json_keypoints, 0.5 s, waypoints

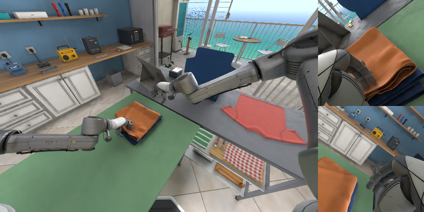R 642 -4 222, 18 19 -97, 67 69 26, 50, tips 13 18 134, 25 84 136, 7 84 135, -11 84 131. L 519 201 55, 7 -6 -100, -78 61 -9, 45, tips 14 -20 134, 24 -82 135, 6 -82 135, -12 -82 131. Base. Camera 139 0 637, 73 -1 -69, -2 -100 0
{"right": {"points": [620.4, -26.5, 337.8, 618.7, -28.5, 212.9, 665.6, 20.1, 231.0], "thumb": [13.2, 17.9, 133.9], "index": [24.8, 83.9, 135.5], "middle": [6.8, 84.2, 135.5], "ring": [-11.3, 83.9, 131.3]}, "left": {"points": [510.8, 208.3, 174.5, 493.8, 221.2, 51.9, 545.1, 181.1, 58.1], "thumb": [13.6, -20.0, 133.5], "index": [24.4, -81.5, 135.0], "middle": [6.3, -81.8, 134.9], "ring": [-11.6, -81.9, 131.2]}, "base": [0.0, 0.0, 0.000]}

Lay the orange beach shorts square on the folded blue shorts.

{"right": {"points": [620.5, -26.5, 337.8, 618.8, -28.5, 212.8, 665.6, 20.0, 230.9], "thumb": [12.9, 18.1, 133.8], "ring": [-11.2, 83.3, 131.3]}, "left": {"points": [500.8, 229.2, 265.3, 479.8, 245.3, 143.8, 531.9, 206.2, 147.1], "thumb": [13.5, -20.1, 133.5], "index": [24.4, -81.2, 135.0], "ring": [-11.6, -81.2, 131.0]}, "base": [0.1, -0.1, 0.000]}
